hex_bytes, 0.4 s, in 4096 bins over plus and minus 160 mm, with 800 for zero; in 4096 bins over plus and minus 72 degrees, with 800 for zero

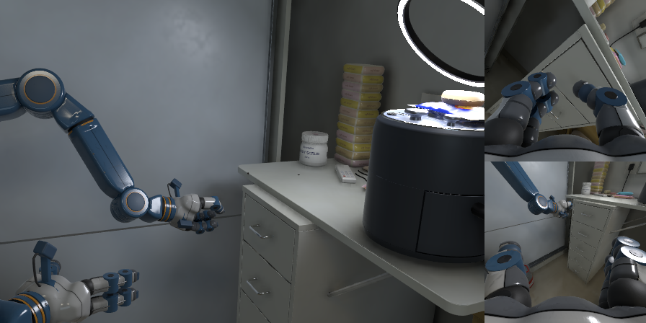R -224 377 683, 32 7 94, 95 1 -33, 115, tips 0 -72 116, 15 70 117, -15 70 117. L -55 435 1133, 84 25 49, 47 -78 -41, 19, tips 0 22 116, 15 -20 117, -15 -20 117. Camera 516, 1 25 97, 100 -5 0

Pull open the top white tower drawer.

8008008008008008000008008008008008008008008008004E8A6E8028DC72C4D9D39800800800800800800800800800
